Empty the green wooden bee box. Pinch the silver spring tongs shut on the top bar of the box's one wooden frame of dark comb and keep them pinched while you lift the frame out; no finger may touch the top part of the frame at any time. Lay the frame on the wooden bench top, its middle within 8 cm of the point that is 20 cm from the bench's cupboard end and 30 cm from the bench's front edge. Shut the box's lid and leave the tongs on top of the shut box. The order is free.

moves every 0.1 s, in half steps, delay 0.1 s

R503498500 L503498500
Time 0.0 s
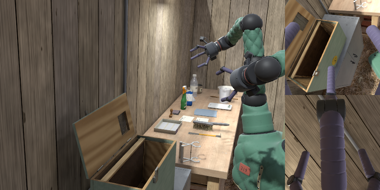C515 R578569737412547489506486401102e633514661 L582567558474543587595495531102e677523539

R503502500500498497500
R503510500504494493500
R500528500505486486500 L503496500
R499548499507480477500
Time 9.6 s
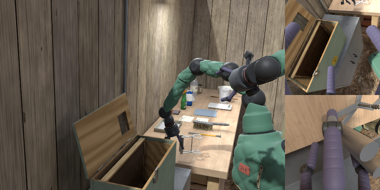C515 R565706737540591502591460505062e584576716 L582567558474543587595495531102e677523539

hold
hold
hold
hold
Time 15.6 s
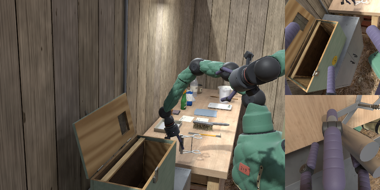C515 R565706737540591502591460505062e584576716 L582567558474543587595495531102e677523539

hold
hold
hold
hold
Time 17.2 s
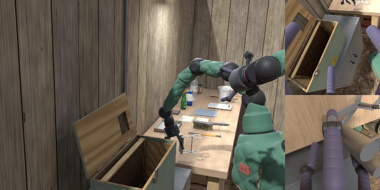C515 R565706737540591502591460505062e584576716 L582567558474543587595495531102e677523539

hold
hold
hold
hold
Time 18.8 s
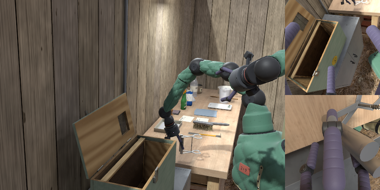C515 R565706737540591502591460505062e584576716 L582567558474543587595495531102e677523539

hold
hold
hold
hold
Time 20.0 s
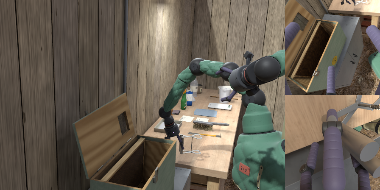C515 R565706737540591502591460505062e584576716 L582567558474543587595495531102e677523539

R501484496499502504500
R498470490499506510500
R493446483497510519500
R487426472497512527500
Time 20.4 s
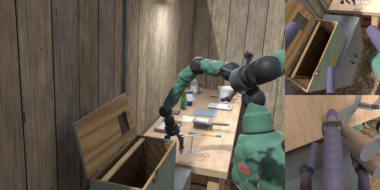C515 R565704737538593501593462504062e584574716 L582567558474543587595495531102e677523539

R479402460495516536500
R470384446494516543500
R461372433493516550500
R454364419495516554500
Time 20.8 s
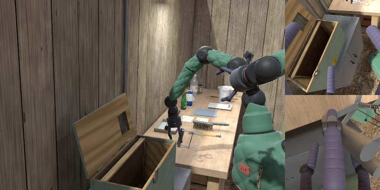C515 R561690730519598497598481497062e592559713 L582567558474543587595495531102e677523539

R449364407496514555500
R446364398497510554500
R445368394499506555500
R442370391500502554500
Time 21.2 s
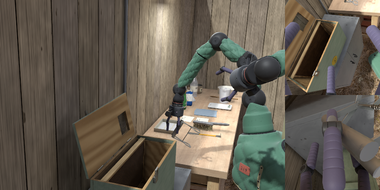C515 R553669716488599495599511490062e606539702 L582567558474543587595495531102e677523539

R440374387502498555500
R438376383503494554500
R438378380502490555500
R437380379500488554500
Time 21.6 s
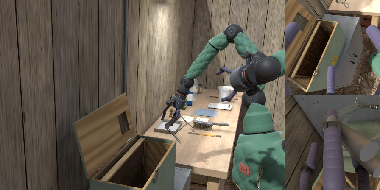C515 R543650698460592496591540491062e621527692 L582567558474543587595495531102e677523539

R438386380499488552500
R441392383496488550500
R439394379494490548500
R436392373491490549500
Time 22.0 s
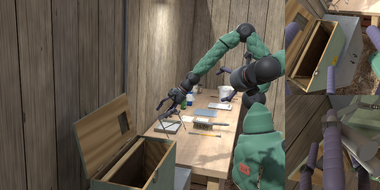C515 R533633681437577493578563496062e634525686 L582567558474543587595495531102e677523539

R433390365490494550500e546552490
R433394362488496546500e518546498
R433400359488502543500
R431406358489506539500
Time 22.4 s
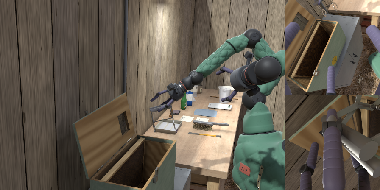C515 R523617660419558488559581495062e643533683 L583567557474543587595495531102e677523539

R430416357491510535500
R430428357493516529500
R431448358498522523500
R434470361504528517500
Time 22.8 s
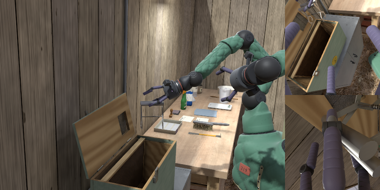C515 R511605638410543492543589487062e633534683 L582567558474543587595495531102e677523539

R440500372510534509500
R447524385514538502500
R461546406515536498500
R473558428515534495500
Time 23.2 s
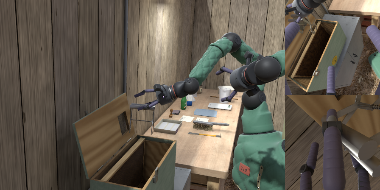C515 R501606618408538511537592485062e613537668 L582567557474543587595495531102e677523539

R485556451512526492500
R491546471509520492500
R496530486507512495500
hold
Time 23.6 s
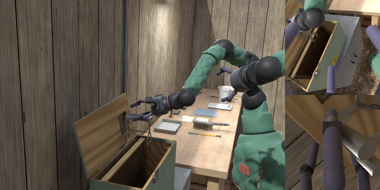C515 R498615610413541527538591486062e600543652 L582567557474543587595495531102e677522539

hold
hold
L503498503
hold
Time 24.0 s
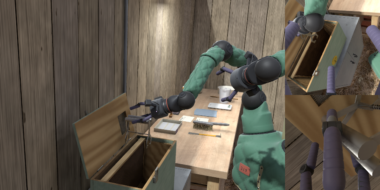C515 R498616609413541529538591486062e598545650 L583567557474543587595495531102e677522539

hold
hold
hold
hold
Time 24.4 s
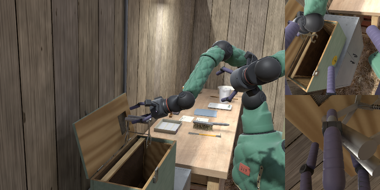C515 R498616609413541529538591486062e598545650 L583567557474543587595495531102e677522539

hold
hold
hold
hold
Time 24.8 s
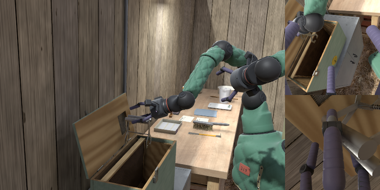C515 R498616610413541529538591486062e598545650 L583567557474543587595495531102e677522539

hold
hold
hold
hold
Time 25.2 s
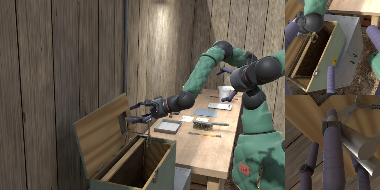C515 R498616610413541529538591486062e598545650 L583567557474543587595495531102e677522539

hold
hold
hold
hold
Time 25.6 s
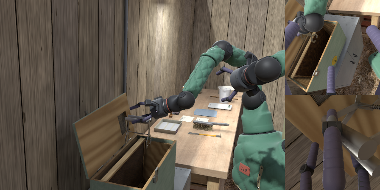C515 R498616610413541529538591486062e598545650 L583567557474543587595495531102e677522539

hold
hold
hold
hold
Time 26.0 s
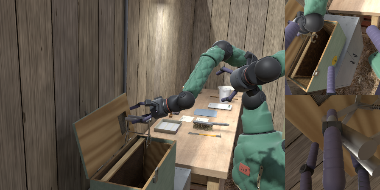C515 R498616610413541529538591486062e598545650 L583567557474543587595495531102e677522539

hold
hold
hold
hold
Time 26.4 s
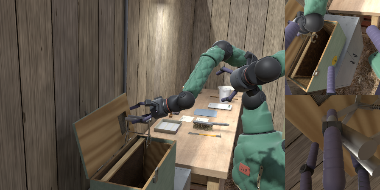C515 R498616610413541529538591486062e598545650 L583567557474543587595495531102e677522539

hold
hold
hold
hold
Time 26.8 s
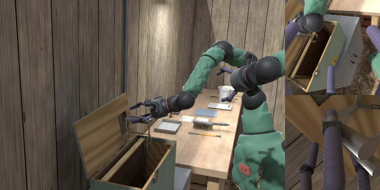C515 R498616610413541529538591486062e598545650 L583567557474543587595495531102e677522539

hold
hold
hold
hold
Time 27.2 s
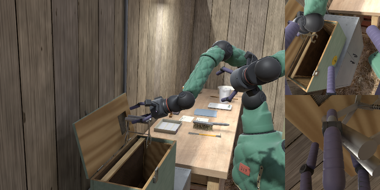C515 R498616610413541529538591486062e598545650 L583567557474543587595495531102e677522539

hold
hold
hold
hold
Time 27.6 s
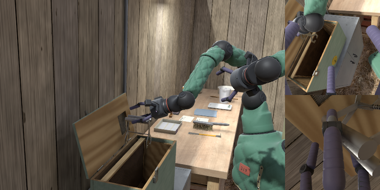C515 R498616610413541529538591486062e598545650 L583567557474543587595495531102e677522539

hold
hold
hold
hold
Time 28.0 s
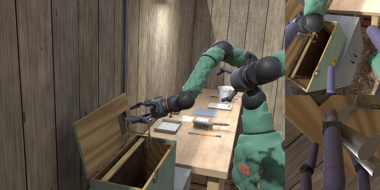C515 R498616610413541529538591486062e598545650 L583567557474543587595495531102e677522539

hold
hold
hold
hold
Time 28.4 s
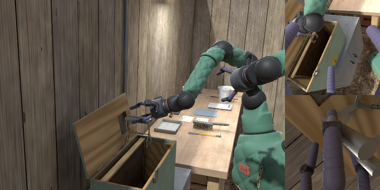C515 R498616610413541529538591486062e598545650 L583567557474543587595495531102e677522539

hold
hold
hold
hold
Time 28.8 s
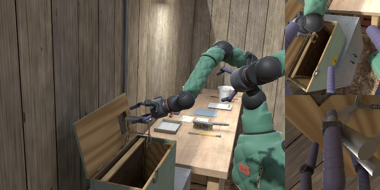C515 R498616610413541529538591486062e598545650 L583567557474543587595495531102e677522539

hold
hold
hold
hold
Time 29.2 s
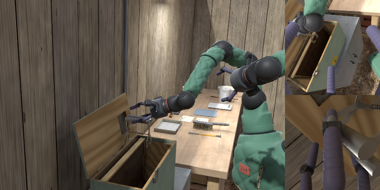C515 R498616610413541529538591486062e598545650 L583567557474543587595495531102e677522539

hold
hold
hold
hold
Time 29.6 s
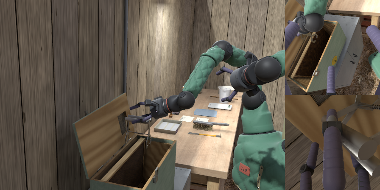C515 R498616610413541529538591486062e598545650 L583567557474543587595495531102e677522539

hold
hold
hold
hold
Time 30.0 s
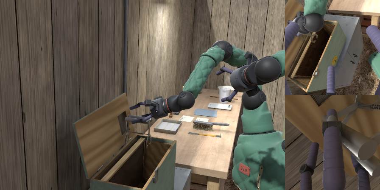C515 R498616610413541529538591486062e598545650 L583567557474543587595495531102e677522539

hold
hold
hold
hold
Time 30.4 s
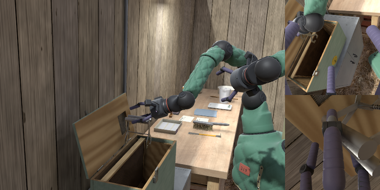C515 R498616610413541529538591486062e598545650 L583567557474543587595495531102e677522539

hold
hold
hold
hold
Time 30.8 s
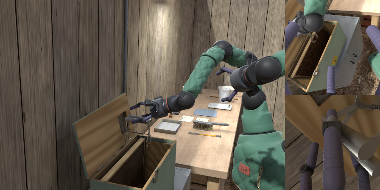C515 R498616610413541529538591486062e598545650 L583567557474543587595495531102e677522539

hold
hold
hold
hold
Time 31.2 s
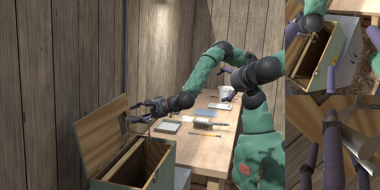C515 R498616610413541529538591486062e598545650 L583567557474543587595495531102e677522539

hold
hold
hold
hold
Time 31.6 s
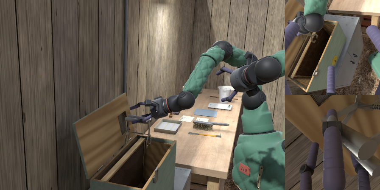C515 R498616610413541529538591486062e598545650 L583567557474543587595495531102e677522539

hold
hold
hold
hold
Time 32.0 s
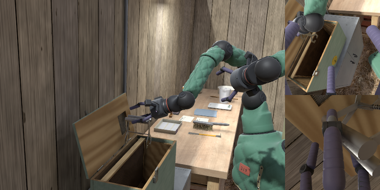C515 R498616610413541529538591486062e598545650 L583567557474543587595495531102e677522539

hold
hold
hold
hold
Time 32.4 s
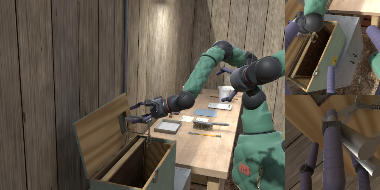C515 R498616610413541529538591486062e598545650 L583567557474543587595495531102e677522539

hold
hold
hold
hold
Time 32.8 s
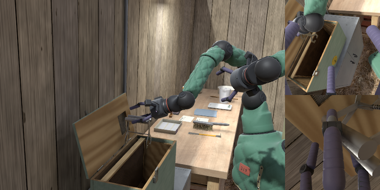C515 R498616610413541529538591486062e598545650 L583567557474543587595495531102e677522539

hold
hold
hold
hold
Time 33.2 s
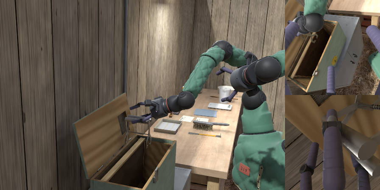C515 R498616610413541529538591486062e598545650 L583567557474543587595495531102e677522539

hold
hold
hold
hold
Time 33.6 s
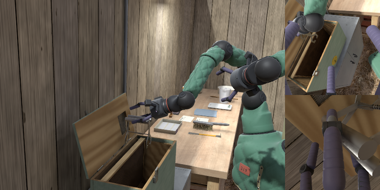C515 R498616610413541529538591486062e598545650 L583567557474543587595495531102e677522539

hold
hold
hold
hold
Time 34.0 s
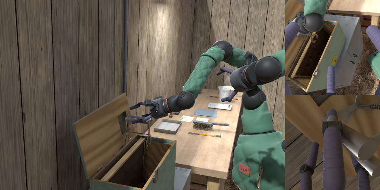C515 R498616610413541529538591486062e598545650 L583567557474543587595495531102e677522539

hold
hold
hold
hold
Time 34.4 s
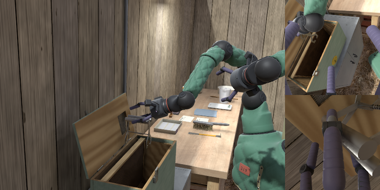C515 R498616610413541529538591486062e598545650 L583567557474543587595495531102e677522539

hold
hold
hold
hold
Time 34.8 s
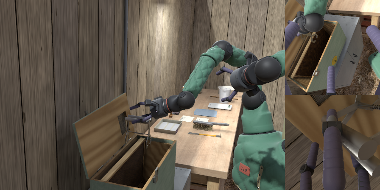C515 R498616610413541529538591486062e598545650 L583567557474543587595495531102e677522539

hold
hold
hold
hold
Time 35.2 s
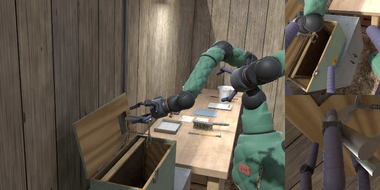C515 R498616610413541529538591486062e598545650 L583567557474543587595495531102e677522539

hold
hold
hold
hold
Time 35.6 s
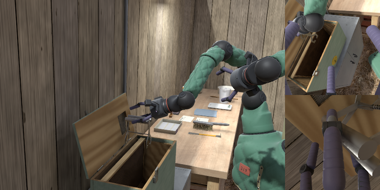C515 R498616610413541529538591486062e598545650 L583567557474543587595495531102e677522539

hold
hold
hold
hold
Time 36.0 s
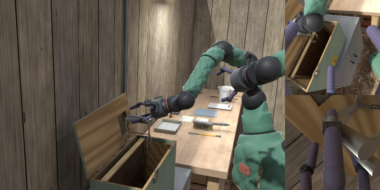C515 R498616610413541529538591486062e598545650 L583567557474543587595495531102e677522539

hold
hold
hold
hold
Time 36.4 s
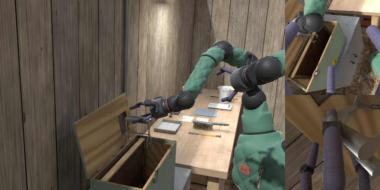C515 R498616610413541529538591486062e598545650 L583567557474543587595495531102e677522539

hold
hold
hold
hold
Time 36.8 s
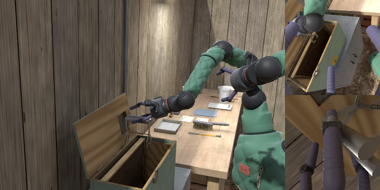C515 R498616610413541529538591486062e598545650 L583567557474543587595495531102e677522539

hold
hold
hold
hold
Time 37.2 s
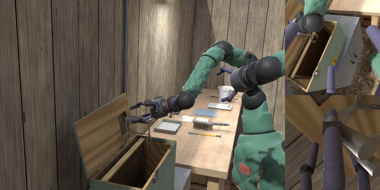C515 R498616610413541529538591486062e598545650 L583567557474543587595495531102e677522539

hold
hold
hold
hold
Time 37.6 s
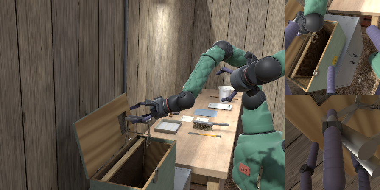C515 R498616610413541529538591486062e598545650 L583567557474543587595495531102e677522539

hold
hold
hold
hold
